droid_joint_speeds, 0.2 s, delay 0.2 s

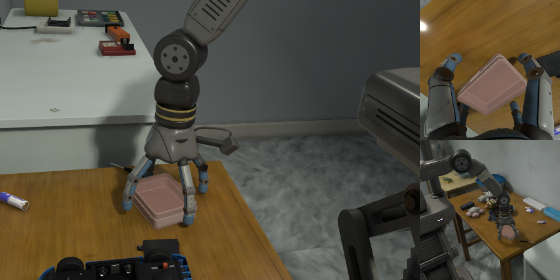R joints -66 73 74 4 30 -44, 200 421 22, -2 5 -100, -29 96 5, 121, tips 0 -67 123, 67 0 123, 0 67 123, -67 0 123. Torso joints 242. Camera -399 555 420, 85 -28 -44, -27 -96 8

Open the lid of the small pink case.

[0.00, 0.00, 0.00, 0.00, 0.00, 0.00, 0.14, 0.000, 0.011, 0.001, -0.015, 0.000, 0.001, 0.000, -0.015, 0.001, 0.015, 0.000, 0.001, 0.000]
